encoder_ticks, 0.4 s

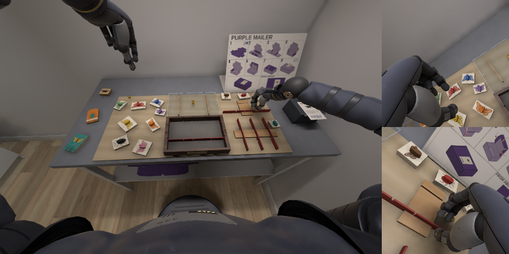R joints 80 71 -91 104 60 -51 44, 566 -366 55, 0 0 -100, 100 0 0, 17, tips 15 31 124, 24 63 125, 6 62 125, -10 40 66, -21 39 60. L joints 117 41 -80 113 85 -96 71, 481 129 347, 0 0 -100, -100 0 0, 14, tips 15 -26 124, 15 -66 126, 6 -44 74, -10 -40 66, -21 -39 60. Torso joints 622. Base. Camera 123 -5 524, 58 -4 -81, -6 -100 0
2962,2859,1011,3229,2726,1469,2546,17,15,31,124,24,63,125,6,62,125,-10,40,66,-21,39,60,3380,2519,1143,3337,3011,951,2855,14,15,-26,124,15,-66,126,6,-44,74,-10,-40,66,-21,-39,60,622,0,0,2048

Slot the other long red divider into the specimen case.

2954,2853,1009,3224,2707,1467,2567,17,15,32,124,24,63,125,6,62,125,-10,40,66,-21,40,59,3380,2519,1143,3337,3011,950,2855,14,15,-26,124,15,-67,126,6,-44,74,-10,-40,66,-21,-39,59,622,0,0,2048
